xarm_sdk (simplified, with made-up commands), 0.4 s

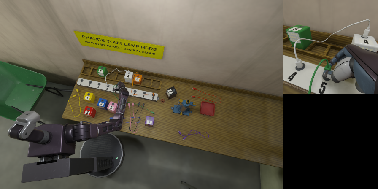R 528 -329 70, 23 56 -80, 93 -37 1, 2, tips 14 29 104, 13 50 105, 6 37 53, -9 36 47, -18 35 43. Base. Camera -108 -501 1387, 37 -3 -93, -12 -99 -1
arm.set_servo_cartesian([527.6, -329.3, 70.0, 179.3, -37.3, 68.8])
arm.set_gripper_position(22)
arm.move_thumb(13.5, 28.7, 104.3)
arm.move_index(13.5, 49.5, 104.9)
arm.move_middle(5.8, 37.3, 53.0)
arm.move_ring(-8.6, 36.3, 47.0)
arm.move_little(-18.5, 35.5, 43.0)
base.move(0.0, 0.0, 0.0)

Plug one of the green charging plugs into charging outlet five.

arm.set_servo_cartesian([526.2, -328.7, 59.5, 177.0, -36.6, 70.2])
arm.set_gripper_position(0)
arm.move_thumb(15.8, 48.3, 96.9)
arm.move_index(17.2, 30.8, 96.9)
arm.move_middle(5.7, 37.3, 53.1)
arm.move_ring(-9.1, 35.8, 46.5)
arm.move_little(-18.2, 35.5, 43.1)
base.move(0.0, -0.2, 0.0)
